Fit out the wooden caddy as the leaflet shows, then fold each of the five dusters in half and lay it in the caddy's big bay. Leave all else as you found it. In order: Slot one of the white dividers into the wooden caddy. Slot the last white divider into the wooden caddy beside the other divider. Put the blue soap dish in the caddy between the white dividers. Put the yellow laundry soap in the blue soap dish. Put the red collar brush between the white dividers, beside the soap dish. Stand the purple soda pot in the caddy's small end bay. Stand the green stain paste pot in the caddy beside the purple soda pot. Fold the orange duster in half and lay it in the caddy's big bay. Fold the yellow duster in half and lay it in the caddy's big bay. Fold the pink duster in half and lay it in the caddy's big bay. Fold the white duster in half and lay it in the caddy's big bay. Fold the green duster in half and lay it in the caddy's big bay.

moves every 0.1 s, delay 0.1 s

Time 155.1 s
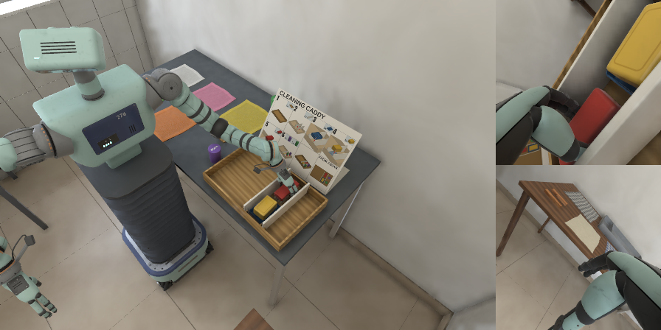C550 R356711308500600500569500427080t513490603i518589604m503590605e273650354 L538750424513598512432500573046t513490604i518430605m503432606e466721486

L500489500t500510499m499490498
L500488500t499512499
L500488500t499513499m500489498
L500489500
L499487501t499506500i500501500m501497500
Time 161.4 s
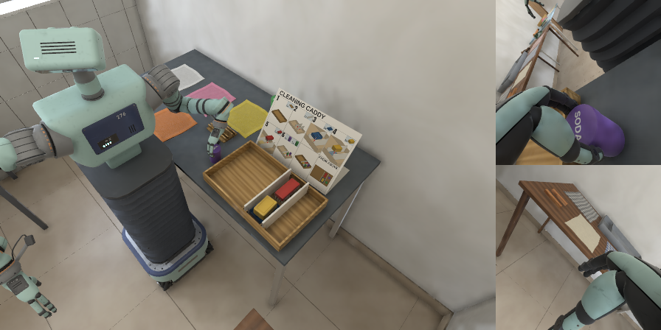C550 R355711309500600500569500427080t513490603i518589604m503590605e273650354 L459744474500600500538499593055t513494605i518425606m503428605e411721529

Lt502468494i500518499m500511498
Lt502470494
Lt502469493i499519498m501514497
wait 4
Lt502471494i499517498m500513498
L501499499
L501500499t502473495i499516499m501512498
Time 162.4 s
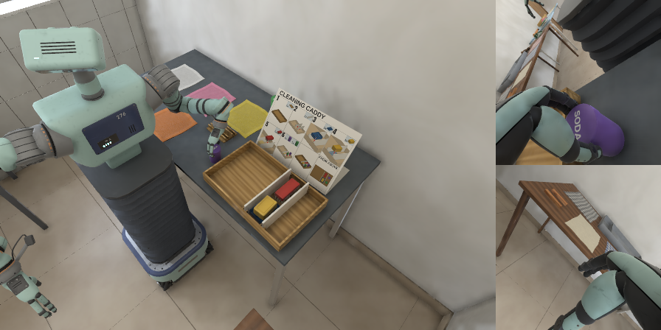C550 R355711309500600500569500427080t513490603i518589604m503590605e273650354 L459744474500600500538499593051t513492605i518427606m503428605e412721529

Lt501474495i499515499
Lt501475495i499514499m501511498
Lt500476496
hold
L501496500t500475496
L500491500
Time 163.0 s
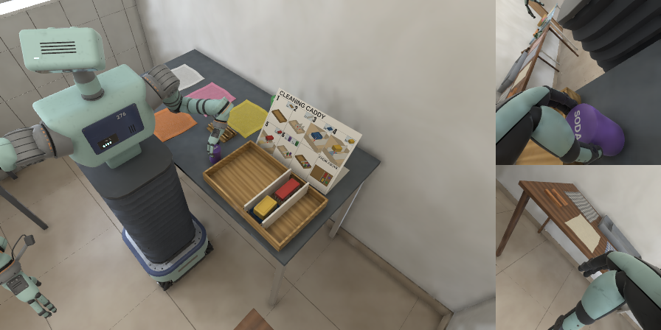C550 R355711309500600500569500427080t513490603i518589604m503590605e273650354 L460744474500600500538499593052t513492605i518427606m503428605e412721529

L500485501e507495507
L500480501t501474495i499515499e511493510
L500476500e514489514
L500475500e516487515
L502475500t501472495i499516499m501512498e517488513
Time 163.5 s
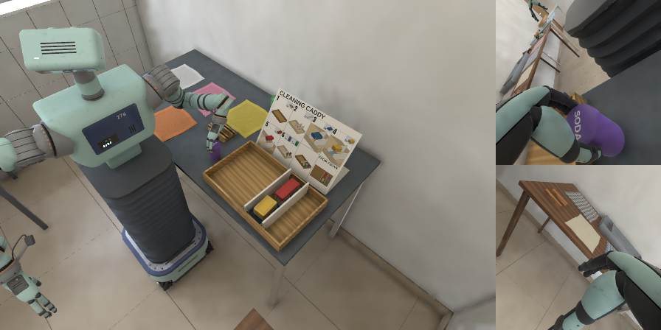C550 R355711309500600500569500427080t513490603i518589604m503590605e273650354 L459734474501600501538499593052t513492604i518427606m503428605e419716535

L504476499499499501500e519488512
L510479495499497501500e524491508
L519483490500495500500e530496500
L527488484500494500500
L534492480500492500500
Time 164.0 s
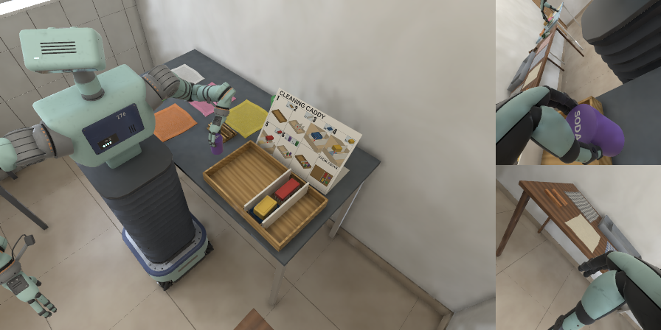C550 R355711309500600500569500427080t513490603i518589604m503590605e273650354 L466723470500600500532500595052t513492605i518427606m503428605e434712537

L538493478500490500500e537503483
L539493477499490499500e535504479
L539493477499490499500e534503478
L538493477500490499500e532501477
L538493477500490499500e530500476
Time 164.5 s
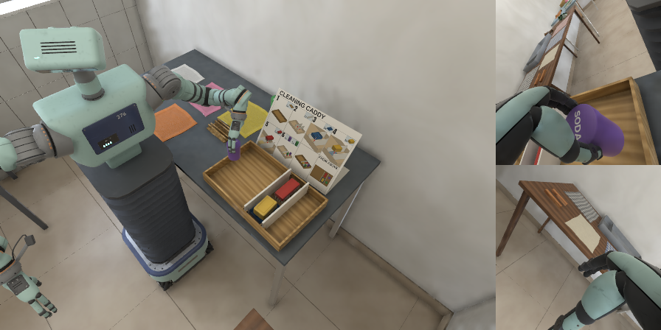C550 R356711309500600500569500427080t513490603i518589604m503590605e273650354 L487720457499600500515500599052t513492605i518427606m503428605e454712526

L538494476499491499500e528499474
L538495475499491499500e527499472
L537495474500491499500e525499470
L536496474500492499500e523499468
L536497473500492499500e521498467
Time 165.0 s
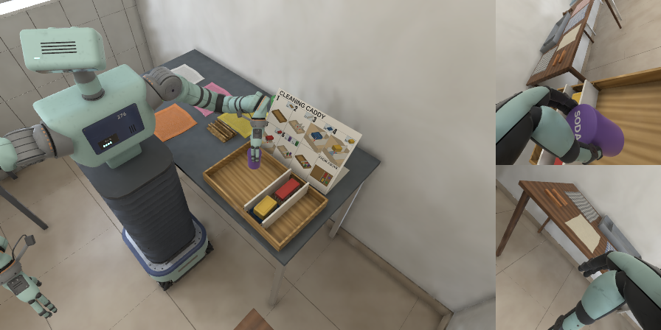C550 R356711308500600500569500427080t513490603i518589604m503590605e273650354 L508718443499600501498499600052t513492605i518427606m503428605e470710510

L536498472499492498500e519497465
L535498472499493498500e517497464
L534498472500493499500e516495463
L534498471500493499500e515492462
L534498471500493498500e514490462
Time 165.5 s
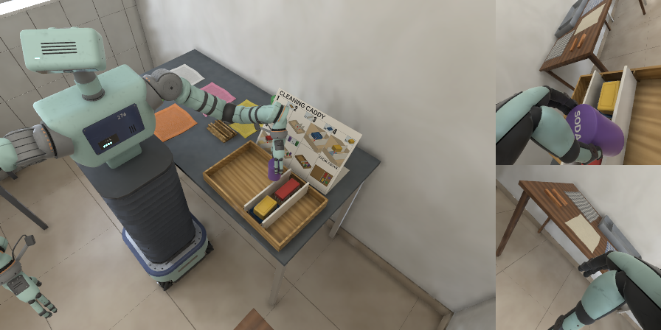C550 R356711308500600500569500427080t513490603i518589604m503590605e273650354 L528718427499600500484500599052t513492605i518427606m503428605e480707490

L534499471500493498500
L534499471500493499500
L533498472500493499500
L530499475500494498500
L525500478500495498500
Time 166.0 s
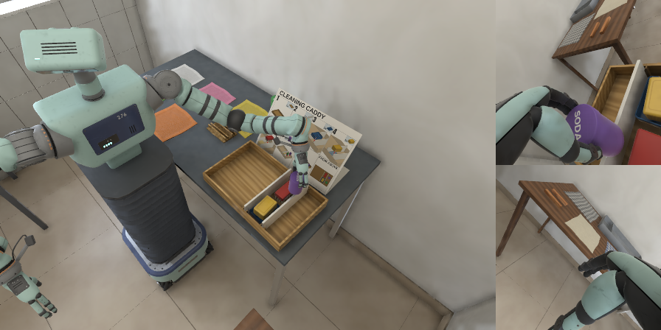C550 R356711308500600500569500427080t513490603i518589604m503590605e273651354 L547718411498600500471499596052t512492605i518427606m503428605e487696470

L519503483500496498500
L512507489500497498500
L506512495
L502516498
L500517500
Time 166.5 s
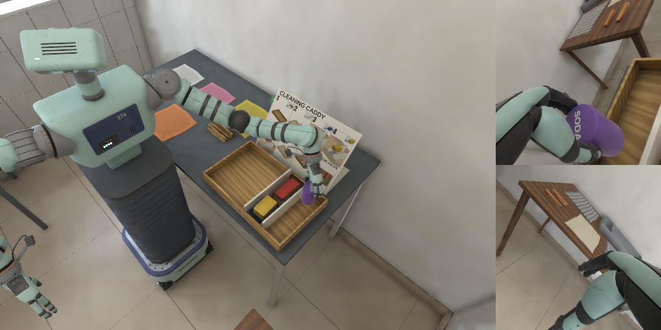C550 R356711308500600500569500427080t513490603i518589604m503590605e273651354 L556722404500600500466500594052t512492605i518427606m503428605e488691463

L499516501
L499516501
L499515501
L499513501
L499511501
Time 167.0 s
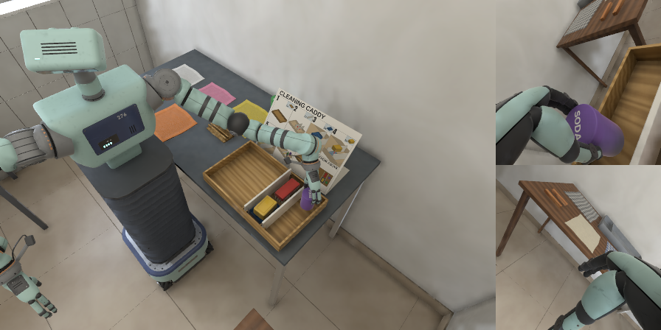C550 R356711308500600500569500427080t513490603i518589604m503590605e273651354 L556732404500600500466500594052t512492605i518427606m503428605e487693462

L498507501
hold
L499498501
hold
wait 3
L498497502
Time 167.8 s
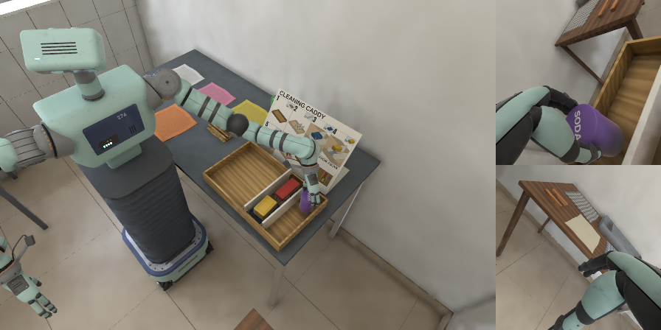C550 R356711308500600500569500427080t513490603i518589604m503590605e273651354 L556735404500600500466500594052t512492605i518427606m503428605e487694462

hold
hold
hold
L499501501
L499504501
L499507501
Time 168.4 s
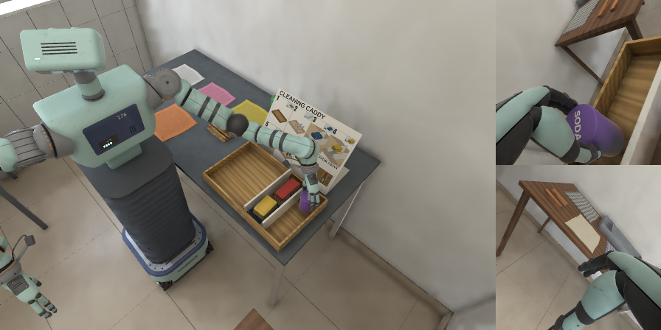C550 R356711308500600500569500427080t513490603i518589604m503590605e273651354 L555736404500600500466500594052t512492605i518427606m503428605e487694463

L499508501
L499508501
L500508501
L500506501
L499504501
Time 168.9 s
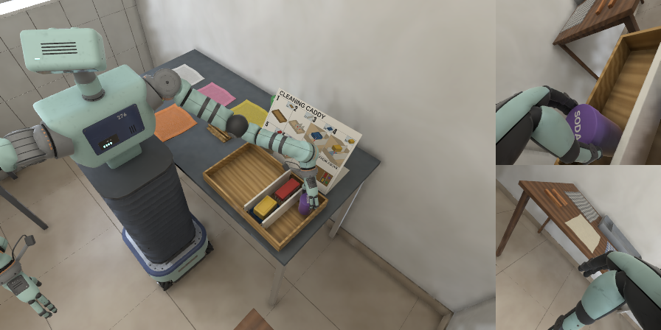C550 R356711308500600500569500427080t513490603i518589604m503590605e273651354 L555742404500600500466500594052t512492605i518427606m503428605e486694461

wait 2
L499501501
hold
L499501501t502479497i499512499m501509499
L499500501t501493500i500504500m500503500
Lt500501500i500499500m500499500
Lt500501500i500499500m500499500
